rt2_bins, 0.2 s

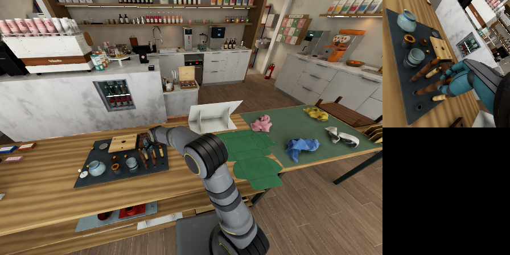R 523 310 990, 0 0 -100, 80 60 0, 11, tips 13 28 104, 20 51 105, 5 52 105. Base. Head -9 41. Camera 23 147 1570, 74 -11 -66, -15 -99 0

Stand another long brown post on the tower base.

0 138 107 149 128 130 120 255 128 128 128 128 128 128 128 128 128 128 128 128 128 128
